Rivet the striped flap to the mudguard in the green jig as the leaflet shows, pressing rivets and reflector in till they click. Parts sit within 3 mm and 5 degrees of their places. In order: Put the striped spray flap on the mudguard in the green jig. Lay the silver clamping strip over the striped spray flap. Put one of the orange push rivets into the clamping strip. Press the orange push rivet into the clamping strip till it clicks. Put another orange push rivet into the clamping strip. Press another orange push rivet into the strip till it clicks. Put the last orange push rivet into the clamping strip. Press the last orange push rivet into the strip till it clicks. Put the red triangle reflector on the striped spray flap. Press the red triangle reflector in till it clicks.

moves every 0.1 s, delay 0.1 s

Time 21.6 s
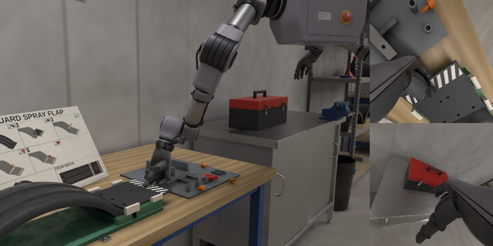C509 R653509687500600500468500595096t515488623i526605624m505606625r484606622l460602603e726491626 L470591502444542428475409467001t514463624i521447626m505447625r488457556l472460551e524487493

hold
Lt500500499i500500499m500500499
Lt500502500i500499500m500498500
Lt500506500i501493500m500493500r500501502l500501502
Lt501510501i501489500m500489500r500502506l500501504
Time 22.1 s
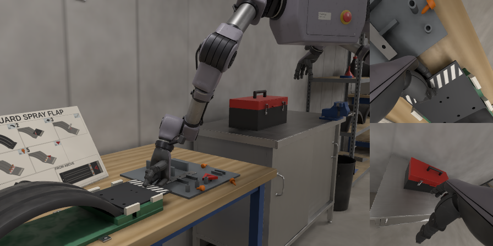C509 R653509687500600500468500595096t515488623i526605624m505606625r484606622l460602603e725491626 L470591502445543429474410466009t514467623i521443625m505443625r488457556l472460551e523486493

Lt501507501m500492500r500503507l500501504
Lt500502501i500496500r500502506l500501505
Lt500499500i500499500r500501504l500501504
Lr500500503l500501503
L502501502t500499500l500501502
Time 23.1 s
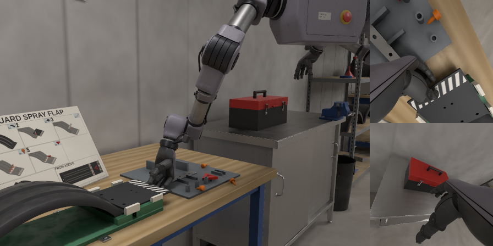C509 R652509687500600500468500595096t515488623i526605624m505606625r484606622l460602603e725491626 L476590508445544429473410465020t515472624i522435625m505438624r489460566l473463559e525488493

L513488517m500496501
L509488510
L503492503
hold
hold
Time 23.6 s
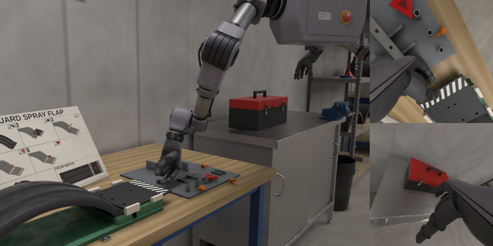C509 R652509687500600500468500595096t515488623i526605624m505606625r484606622l460602603e726491626 L480586513446545429473411464022t515472624i522435625m505434625r489460566l473463559e525485491

L501488504499502499500
L502477507499503499500
L503477509500501500500
L504485509500498501500
L503493507500497500500
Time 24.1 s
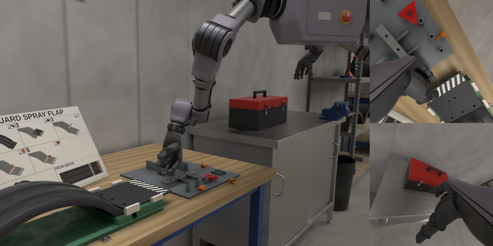C509 R652509687500600500468500595096t515488623i526605624m505606625r484606622l460602603e726491626 L481578516445545430472411465022t515472624i522435625m505434625r489460566l473463559e519478490

hold
hold
hold
hold
Lt500504501i501494502m500504498
Lt500516502i502481503m500516486
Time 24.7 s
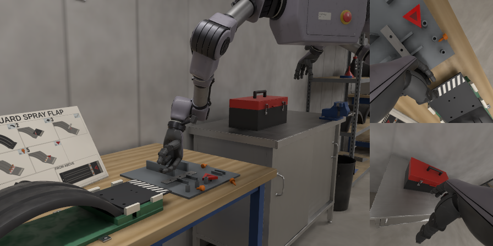C509 R653509687500600500468500595096t515488623i526605624m505606625r484606622l460602603e726491626 L481577517446545429472411465022t515472624i522434625m505435625r489460566l473463559e518478491

Lt500530501i503472501m500523466
Lt501532498i503471497m500517460
Lt500524496i502480496m500504471
Lm500500486
Lm500500495
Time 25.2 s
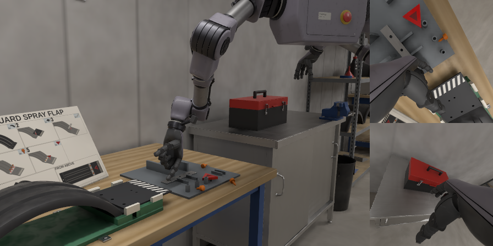C509 R653509687500600500468500595096t515488623i526605624m505606625r484606622l460602603e726491626 L481577517446545429472411465067t515509624i526397625m505457580r489460566l473463559e518478491

Li500499500m500499495
hold
Lm500499498
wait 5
L501500501t500498501i500501501
L502499505t500490501i499508501
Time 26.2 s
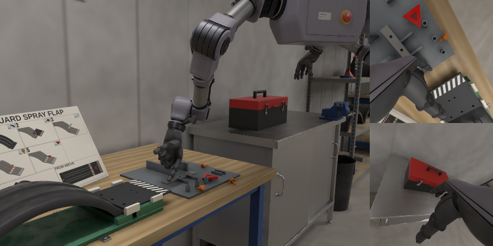C509 R652509687500600500468500595096t515488623i526605624m505606625r484606622l460602603e726491626 L481577517446545429472411465071t515512623i526395625m505456574r489460566l473463559e518478491

L504499509501502499500t500487501i499512501
L505500511502505495500t500487499i499512500
L506501510502509491500t500489494i499510496
L505502511502512488500t500489489i499510491
L506503512503513486500t501490486i500509487
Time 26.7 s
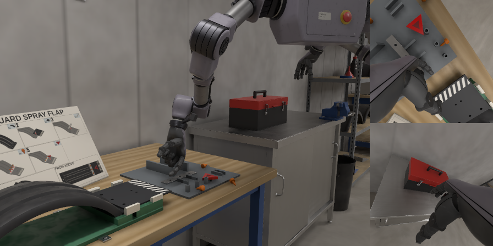C509 R653509687500600500468500595096t515488623i526605624m505606625r484606622l460602603e725491626 L484578522444553436459415466040t515491618i524416621m505456574r489460566l473463559e516477491

L506503512503513486500t500491490i499509488
L505503511503513486500t500496495i500504493
L505503512504514486500t500501500i500501499
L504503512504514486500t500499500i500502500
L505504511503514486500
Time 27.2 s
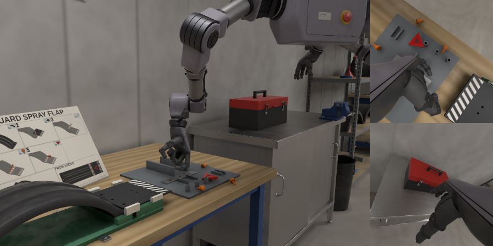C509 R652509687500600500468500595096t515488623i526605624m505606625r484606622l460602603e725491626 L486580529445570454432431475029t515484609i524424610m505456574r489460566l473463559e509472494

L505504511503514485500
L504504511503513485500
L503504511503513486500
L504504510504513486500
L504504510504514486500
